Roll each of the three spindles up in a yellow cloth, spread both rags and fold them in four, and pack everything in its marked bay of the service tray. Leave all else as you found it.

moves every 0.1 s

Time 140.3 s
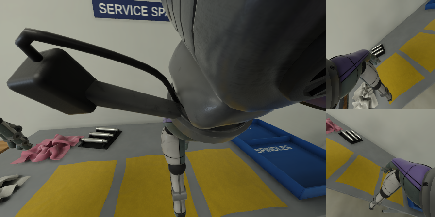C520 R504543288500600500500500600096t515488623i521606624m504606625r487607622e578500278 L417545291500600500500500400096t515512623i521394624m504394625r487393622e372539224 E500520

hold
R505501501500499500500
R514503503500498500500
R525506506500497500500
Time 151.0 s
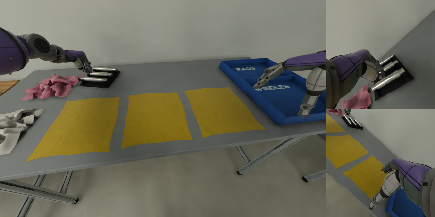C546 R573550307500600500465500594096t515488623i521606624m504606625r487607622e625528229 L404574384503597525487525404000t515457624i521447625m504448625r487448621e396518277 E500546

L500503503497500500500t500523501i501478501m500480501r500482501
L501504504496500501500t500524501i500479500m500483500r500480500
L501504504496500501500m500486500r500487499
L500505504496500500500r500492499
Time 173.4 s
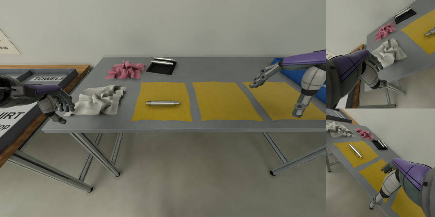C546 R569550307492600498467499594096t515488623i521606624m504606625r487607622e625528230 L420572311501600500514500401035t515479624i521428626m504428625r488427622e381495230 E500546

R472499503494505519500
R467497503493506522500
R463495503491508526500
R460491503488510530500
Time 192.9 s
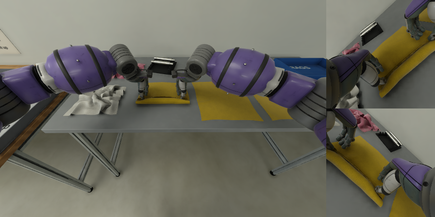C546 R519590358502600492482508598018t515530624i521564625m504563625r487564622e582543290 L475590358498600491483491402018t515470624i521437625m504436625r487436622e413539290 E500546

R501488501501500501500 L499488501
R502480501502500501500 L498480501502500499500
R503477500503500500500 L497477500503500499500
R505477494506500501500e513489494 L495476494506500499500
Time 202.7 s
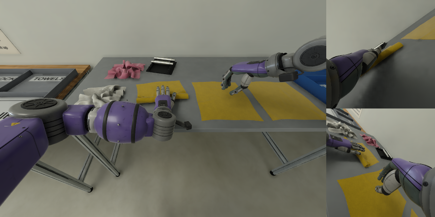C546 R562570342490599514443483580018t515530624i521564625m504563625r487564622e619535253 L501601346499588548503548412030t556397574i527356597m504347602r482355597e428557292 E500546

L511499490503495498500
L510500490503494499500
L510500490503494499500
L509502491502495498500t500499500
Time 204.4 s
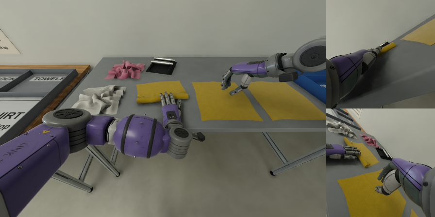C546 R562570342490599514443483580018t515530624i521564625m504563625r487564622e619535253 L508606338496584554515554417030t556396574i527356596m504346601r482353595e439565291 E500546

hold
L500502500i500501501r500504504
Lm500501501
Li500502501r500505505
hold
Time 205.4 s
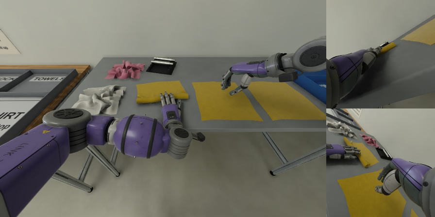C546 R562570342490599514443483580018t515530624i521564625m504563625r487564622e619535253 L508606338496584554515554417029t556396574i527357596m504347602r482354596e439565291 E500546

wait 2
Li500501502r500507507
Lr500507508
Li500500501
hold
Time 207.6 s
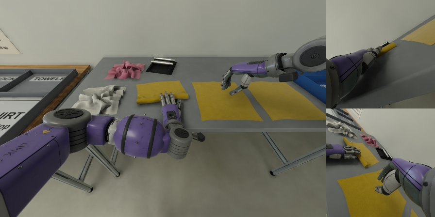C546 R562570342490599514443483580018t515530624i521564625m504563625r487564622e619535253 L508606339496584555515555417029t556396574i527357596m504347602r482355597e439565291 E500546

Lr501508509
hold
Lr501509509
hold
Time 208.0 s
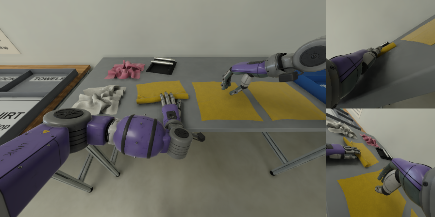C546 R562570342490599514443483580018t515530624i521564625m504563625r487564622e619535253 L508606339496584555515555417029t556396574i527357596m504347602r482354597e439565291 E500546

hold
hold
hold
hold
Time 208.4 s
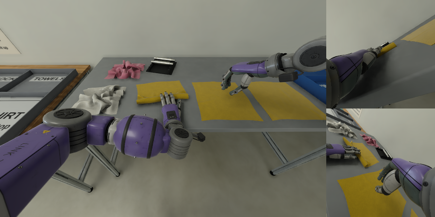C546 R562570342490599514443483580018t515530624i521564625m504563625r487564622e619535253 L508605339496584555515555418029t556396574i527357596m504347602r482355597e439565291 E500546

hold
hold
hold
hold
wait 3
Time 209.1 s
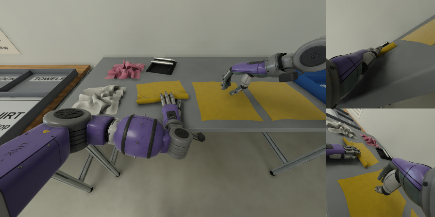C546 R562570342490599514443483580018t515530624i521564625m504563625r487564622e619535253 L508605339496584555515555418029t556396574i527357596m504347602r482355597e439565291 E500546

hold
L500504503
L499504506
L499504510
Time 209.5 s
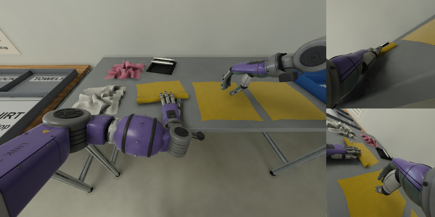C546 R562570342490599514443483580018t515530624i521564625m504563625r487564622e619535253 L507606340496584555515555418029t556396574i527357596m504347602r482355597e439565291 E500546

L498504512
L498504514i500500501
L498504514e498496502
L499504511e499496502
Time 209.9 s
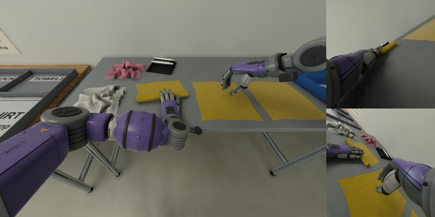C546 R562570342490599514443483580018t515530624i521564625m504563625r487564622e619535253 L507606345496584555515555418029t556396574i527356596m504347602r482356599e438563292 E500546

L499504508
Lr501507507
L500504502
Lr501506506
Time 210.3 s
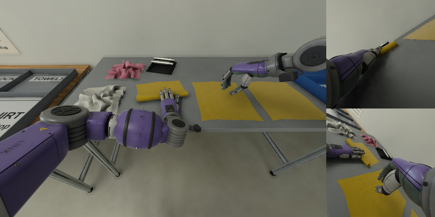C546 R562570342490599514443483580018t515530624i521564625m504563625r487564622e619535253 L506606347496584554515554417029t556396574i527356597m504347602r483357599e438563292 E500546

hold
hold
Lr500506506
hold
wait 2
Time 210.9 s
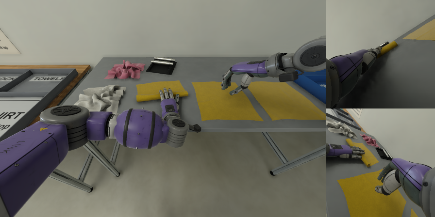C546 R562570342490599514443483580018t515530624i521564625m504563625r487564622e619535253 L506606347496584554515554417029t556396574i527356597m504347602r483356598e438563292 E500546

Lr500505506
hold
Li500501500r500505505
Lr500505506
hold
Lr500505506
Li500499500r500504505
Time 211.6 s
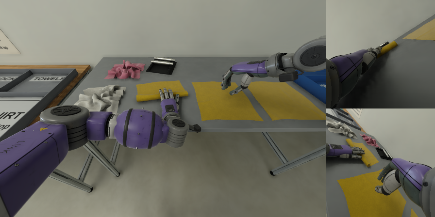C546 R562570342490599514443483580018t515530624i521564625m504563625r487564622e619535253 L506606347496584554514554417029t556396574i527357597m504347602r482354597e438563292 E500546

L500503501r500505506
L499503503
L499503506
L498504510r500506507
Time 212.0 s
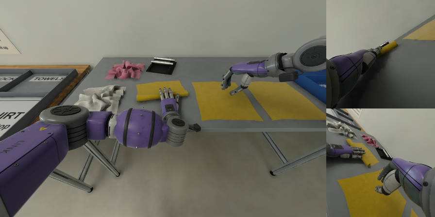C546 R562570342490599514443483580018t515530624i521564625m504563625r487564622e619535253 L506606348496584555514555417029t556396574i527356597m504347602r482354596e438563292 E500546

L498504513r500507507
L498504515
L498504514
L499504511r501505504
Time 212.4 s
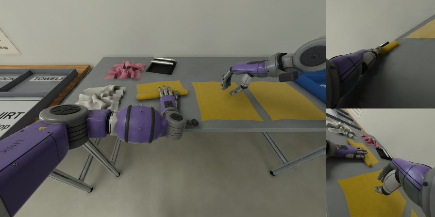C546 R562570342490599514443483580018t515530624i521564625m504563625r487564622e619535253 L505606353496584554515554417029t556396574i527356597m504347602r482357599e438562292 E500546

L499503507r501504503
L500503503i500501500r501504503
Lr501504503
hold
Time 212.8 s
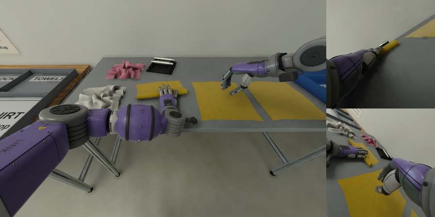C546 R562570342490599514443483580018t515530624i521564625m504563625r487564622e619535253 L505606356496584554515554417029t556396574i527357597m504347602r483359600e438562292 E500546

Lr500502503
Lr500501502
hold
Lr500502503
L500502501
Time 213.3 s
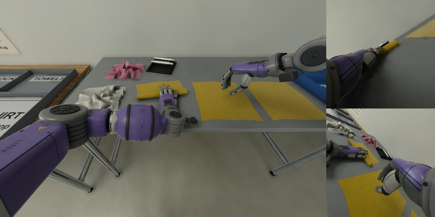C546 R562570342490599514443483580018t515530624i521564625m504563625r487564622e619535253 L505606356496584554515554417029t556396574i527357597m504347602r483358599e438562292 E500546

L500502504e501497501
L499502507r500501502e501496502
L499502510
L498503512r501500501
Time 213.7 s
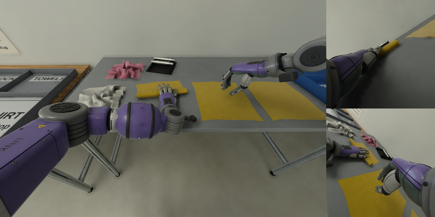C546 R562570342490599514443483580018t515530624i521564625m504563625r487564622e619535253 L505606358496584554515554417029t556396574i527357597m504347602r482355598e439561293 E500546

L498503513r501502502
L498503513r501501501
L498503513r500502502
L498503513
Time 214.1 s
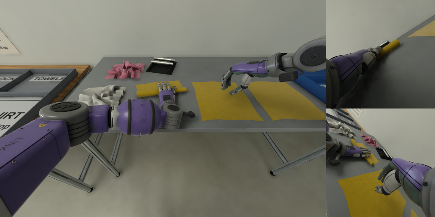C546 R562570342490599514443483580018t515530624i521564625m504563625r487564622e619535253 L504606364497584554515554417028t556395573i527357597m504347602r483356598e439560293 E500546

L499503510t500501502
L499503507
L500503504t500502503
Lt501502503r500501500
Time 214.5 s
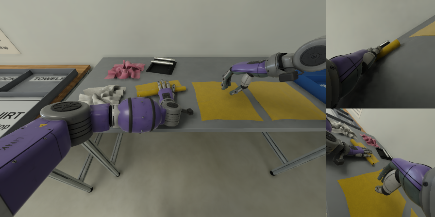C546 R562570342490599514443483580018t515530624i521564625m504563625r487564622e619535253 L503606367497584554515554417028t555395573i527357597m504347602r483356598e440560294 E500546

Lt500502503
Lr500500499
Lr500498499
Lt501502503r500499499
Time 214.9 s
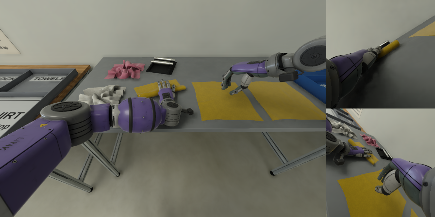C546 R562570342490599514443483580018t515530624i521564625m504563625r487564622e619535253 L504606367497584554515554417028t555396574i527357597m504347602r483356598e440560293 E500546

Lr500499500
hold
hold
hold
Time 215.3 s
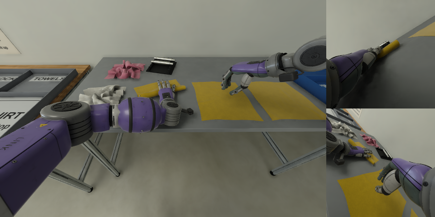C546 R562570342490599514443483580018t515530624i521564625m504563625r487564622e619535253 L504606367497584554515554417029t556396574i527357597m504347602r482354597e440560293 E500546

hold
L500499500r500501500
L500494500r500501500e499493502
L500489499t501502502e499490503
L501484496499499500500t501500500r500501500
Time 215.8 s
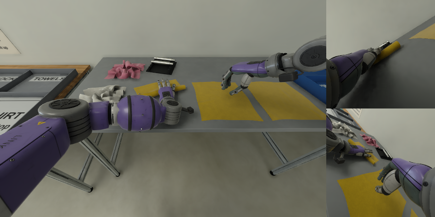C546 R562570342490599514443483580018t515530624i521564625m504563625r487564622e619535253 L503605367497584553515553417030t556397576i527357597m504347602r483357600e440558294 E500546

L502487489499496500500t500499498r500501500
L503491484500494500500r499497496
L505495480500494499500t501500498r499495494
L505496480500494499500t500500499
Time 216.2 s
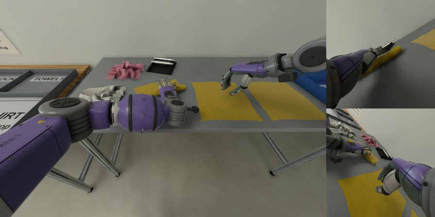C546 R562570342490599514443483580018t515530624i521564625m504563625r487564622e619535253 L505600360494585553521553418029t556397575i527357597m504347602r483359602e441558294 E500546

L504496480500493500500t500499500
L504496480500493500500r500497496e510501501
L504496483500495500500r500501500
L503497489500497500500t498499500r500497496
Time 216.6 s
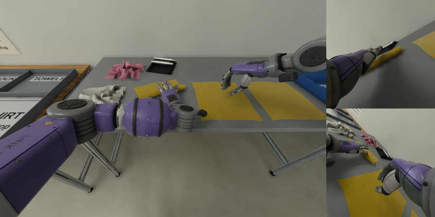C546 R562570342490599514443483580018t515530624i521564625m504563625r487564622e619535253 L506598353490585552528553420030t557397574i527357597m504347602r482358601e444559294 E500546

L502499494500498500500t499499500
Lt499499500
hold
Lt501500500
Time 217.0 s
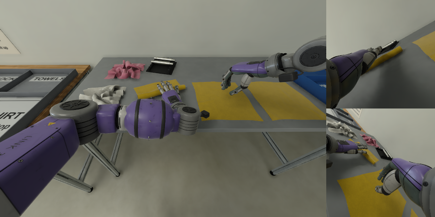C546 R562570342490599514443483580018t515530624i521564625m504563625r487564622e619535253 L507598351489585552530553421029t556396574i527357597m504347602r483358601e445560294 E500546

L500501500r500501500
L499506500r500497496
L499511500500499500500
L499513499500498500500t499500500
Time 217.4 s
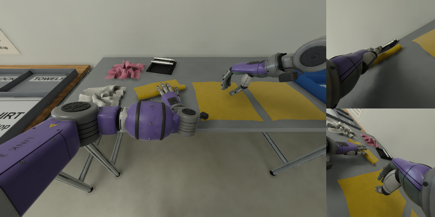C546 R562570342490599514443483580018t515530624i521564625m504563625r487564622e619535253 L506600351489585552531553421029t557396574i527357597m504347602r483359602e446561294 E500546

L499514499500498499500
L498514499
L499512500500499500500
L499509500500499500500r499501500
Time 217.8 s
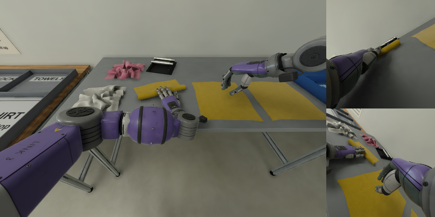C546 R562570342490599514443483580018t515530624i521564625m504563625r487564622e619535253 L506605350488584552533553422029t556396574i527357597m504347602r484354597e447564292 E500546

L499505500r498501500
Lr498501500
L500503500r497501499
Lr497501499
L499503503r497501499
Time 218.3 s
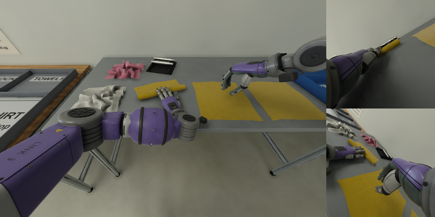C546 R562570342490599514443483580018t515530624i521564625m504563625r487564622e619535253 L506605350487584553533554422029t556396574i527357597m504346602r484354596e447565292 E500546

L497502506r497501498
L496502509r497501497e498496502
L495502512r497501497e498495502
L495502513r497501499e497496502
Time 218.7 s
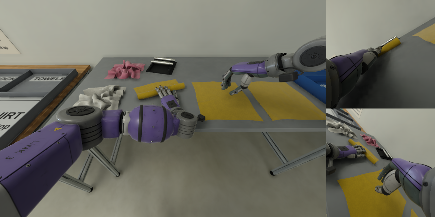C546 R562570342490599514443483580018t515530624i521564625m504563625r487564622e619535253 L505606354487584553533554422030t556396574i526356595m504346601r481353592e447563293 E500546

L495502512
L495501513i500501502r500501502
L495501513i500502503r500501503
L495501513i500502504m500501502r502501504
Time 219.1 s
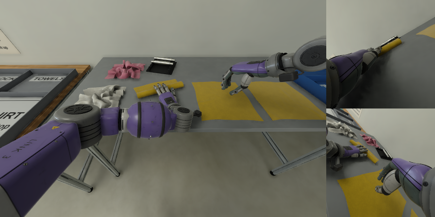C546 R562570342490599514443483580018t515530624i521564625m504563625r487564622e619535253 L503606359488584552533553422030t556396574i526355595m504346601r480354593e446562293 E500546

L495501513r502502504
L495501513i501503504r502502504
L496502512m500501501r502501503
L496503512
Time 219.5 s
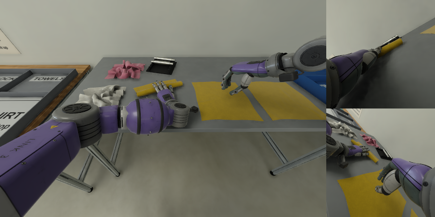C546 R562570342490599514443483580018t515530624i521564625m504563625r487564622e619535253 L500606364487584553533553422030t556396574i527356597m504346601r482354596e446562293 E500546

L496503513
L496503513i500501501m500501500r501504504
L497503512i500501501e501496501
L497503510e501496501
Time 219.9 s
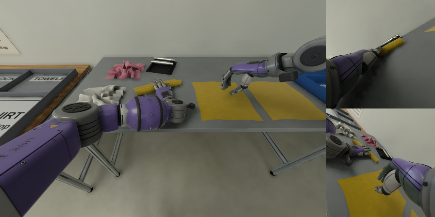C546 R562570342490599514443483580018t515530624i521564625m504563625r487564622e619535253 L499606369487584552533553422029t556396574i527357597m504347602r483355597e446561294 E500546

L497503508m500499500r501502502
L499502504
Lr500501501
Lt499500501i500501500m501500500
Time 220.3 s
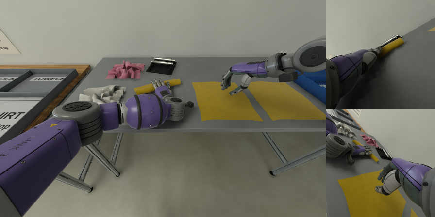C546 R562570342490599514443483580018t515530624i521564625m504563625r487564622e619535253 L498606372488584553533553422030t556396574i527357598m504345600r483357599e446561294 E500546

Lm501500500r499500500
Li500500499r500499500
Li500499499m500501500
hold
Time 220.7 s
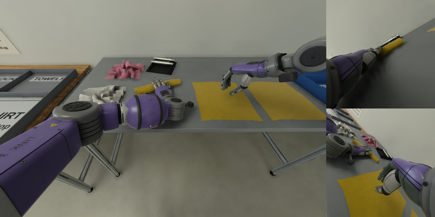C546 R562570342490599514443483580018t515530624i521564625m504563625r487564622e619535253 L498606372488584553533554422030t556396574i527358597m504345600r483354596e446561294 E500546

L500500500m500501500r500502502
L500497500i500499500m500500499r500501501
L500493500m500500498r500501501
L500488499m500499497r500500499
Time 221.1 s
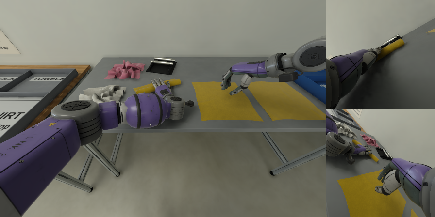C546 R562570342490599514443483580018t515530624i521564625m504563625r487564622e619535253 L498605371488584552533553422029t555396575i527356597m504348604r483355598e446560294 E500546

L501488497
L503491494500499500500m500498497
L504495490
L506498488500499500500
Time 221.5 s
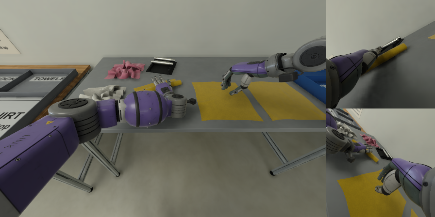C546 R562570342490599514443483580018t515530624i521564625m504563625r487564622e619535253 L499601369487584552534553422028t555396575i527356597m504349605r483356597e445559294 E500546

L505500487500498500500e503500500
L505500487e503499501
L505501488500499500500
L504504490
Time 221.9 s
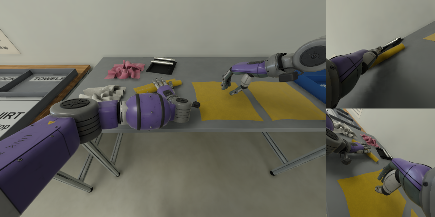C546 R562570342490599514443483580018t515530624i521564625m504563625r487564622e619535253 L501600364487584552535553423028t555396575i527356597m504349606r483356597e446559294 E500546

L503508493500499500500
L502511495
L501511497
L501509498
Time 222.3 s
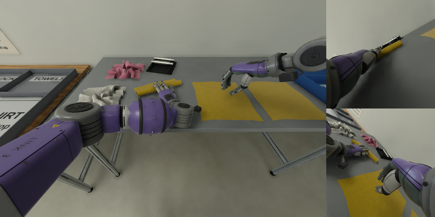C546 R562570342490599514443483580018t515530624i521564625m504563625r487564622e619535253 L502604361486584552536553423029t555396575i527356597m504349605r483356597e447562293 E500546

hold
L500504500499500500500m500498497
Lm500498497
Lm500498496r499501502
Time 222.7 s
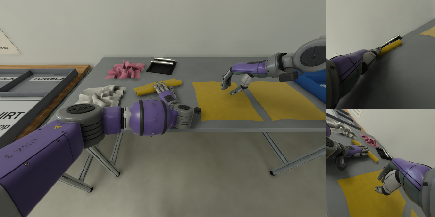C546 R562570342490599514443483580018t515530624i521564625m504563625r487564622e619535253 L502605361486584552536554424030t555396575i527356597m505346602r483354596e448562293 E500546

Lm500498496
L499502503m500498496r499502503
L497502506m500498496
L496501510m500498495r500503504
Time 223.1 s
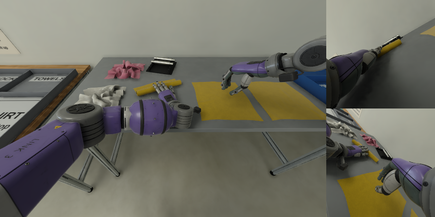C546 R562570342490599514443483580018t515530624i521564625m504563625r487564622e619535253 L502605362485584552536554424030t555396575i527356597m504345600r482354596e448562293 E500546

L495502513m500497494
L494502515m500497493
L494502514m500496492
L494502514m500500499e499495502
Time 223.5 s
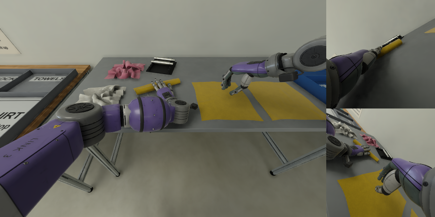C546 R562570342490599514443483580018t515530624i521564625m504563625r487564622e619535253 L500605367485584552536554424032t555396575i527356597m504343597r482353596e448562294 E500546

L494502514i500501500m500502504
L495502514i500501499m500505508
L494502514i500500499r501504504
L494503515i500499499
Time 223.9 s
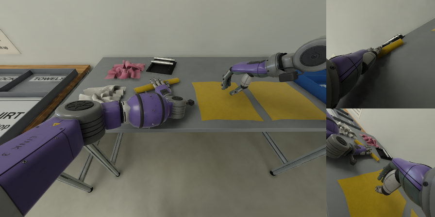C546 R562570342490599514443483580018t515530624i521564625m504563625r487564622e619535253 L497605373485584552536554424030t555396575i527357596m504346601r482354597e448560294 E500546

L495502515i500500501r501504504
L495502514i500500501
L494502514
L494502514r501501501
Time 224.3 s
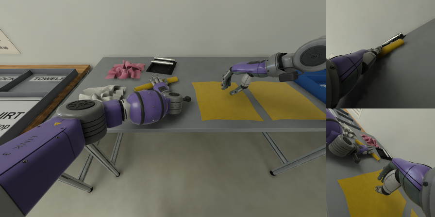C546 R562570342490599514443483580018t515530624i521564625m504563625r487564622e619535253 L495606379486584552536553423029t555396574i527356597m504346602r482357600e449560294 E500546

L494502514
L495502512t500500501r500500499
L496502509r500499499
L498502505t500501501
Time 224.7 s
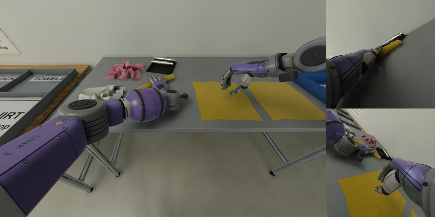C546 R562570342490599514443483580018t515530624i521564625m504563625r487564622e619535253 L493606383486584552536553423029t556396574i527356597m504346602r483357599e450560294 E500546

Lt501501501r500498499
Li500501500r499499499
Lr499499499
L499502501t500501502
